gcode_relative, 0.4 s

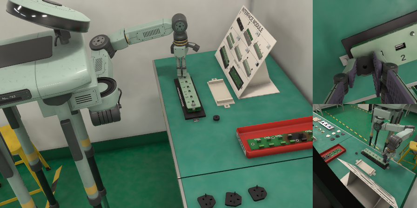R 626 298 73, 0 0 -100, -48 -88 0, 25. Base. Camera 253 -1074 939, 13 79 -59, 96 -24 -11

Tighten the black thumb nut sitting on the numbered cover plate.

G91 G1 X-0.2 Y-0.8 Z-0.1 A0.0 B0.1 C-51.2 S17.4
